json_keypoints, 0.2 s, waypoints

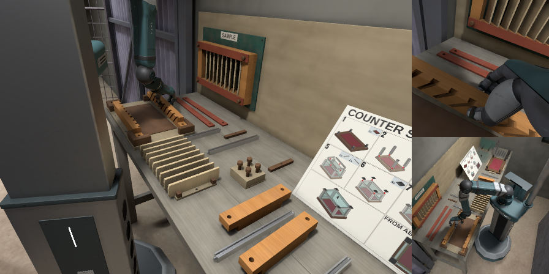R 461 -261 53, 40 16 -90, 40 -92 2, 26, tips 13 26 124, 19 66 125, 2 67 125. Base. Camera -640 -276 482, 86 -15 -49, -16 -99 3
{"arm": {"points": [412.2, -279.6, 161.6, 451.6, -239.7, 53.0, 469.8, -281.5, 53.9], "thumb": [13.5, 25.8, 124.0], "index": [19.0, 66.2, 124.9], "middle": [2.1, 66.5, 125.3]}, "base": [0.0, 0.0, 0.000]}

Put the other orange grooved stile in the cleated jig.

{"arm": {"points": [408.5, -282.2, 155.7, 450.3, -249.4, 47.0, 462.6, -277.6, 47.6], "thumb": [18.1, 61.3, 108.9], "index": [19.7, 42.5, 116.1], "middle": [3.7, 53.1, 119.4]}, "base": [0.1, 0.0, 0.000]}
